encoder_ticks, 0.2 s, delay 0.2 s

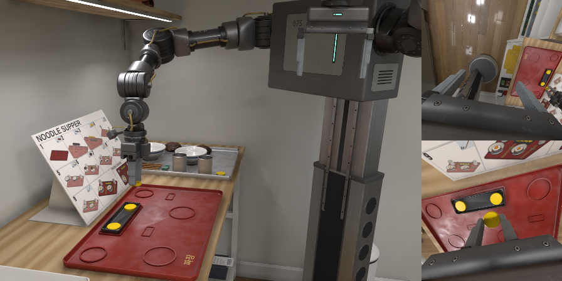R joints 83 31 -114 80 -55 -2 4, 576 -270 915, 7 9 -99, -69 -71 -11, 35. L joints 138 39 -107 139 -71 34 -128, 359 237 1274, 0 0 -100, 66 -75 0, 110. Torso joints 880. Base. Camera 979 697 1324, -56 -79 -26, -82 57 2
2990,2406,749,2962,1423,2031,2089,35,3616,2487,830,3627,1246,2440,592,110,880,0,0,2048

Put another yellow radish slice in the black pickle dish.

2917,2248,732,2647,1471,2133,1990,33,3616,2487,831,3628,1247,2441,594,110,880,0,0,2048
